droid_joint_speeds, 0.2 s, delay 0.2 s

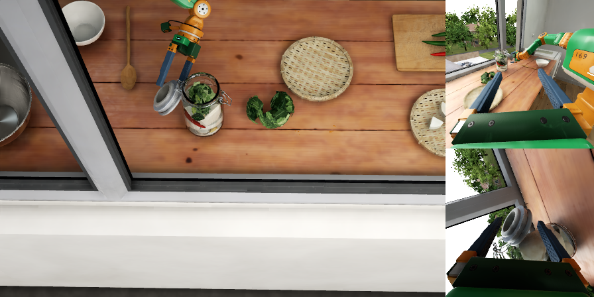R joints 112 86 -148 109 8 -81 53, 342 -544 942, 35 -86 -37, 18 45 -88, 80. L joints 74 36 -61 47 -26 97 -77, 408 70 1100, -23 -97 -7, -96 21 15, 80. Torso joints 793. Camera 1081 -1009 2533, -29 26 -92, 69 72 -2

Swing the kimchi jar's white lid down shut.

[0.16, 0.49, 0.21, 0.11, -0.19, 0.15, -1.06, 0.00, -0.03, -0.01, 0.00, -0.02, -0.01, 0.01, -0.04, 0.00, 0.014]
